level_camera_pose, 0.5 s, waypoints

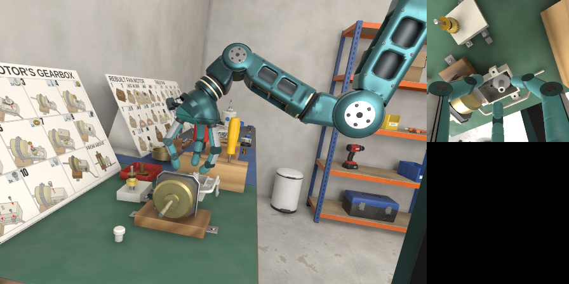R -25 176 598, -2 100 -2, 93 3 36, 50, tips 0 -34 153, 28 16 153, -29 16 152. Camera 1077, 3 20 98, 99 -13 0
R494544400498600498593503536050t500500500i500500500m500500500

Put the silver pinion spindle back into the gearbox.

R464543399500600499593501536057t500498500i503502500m496501500
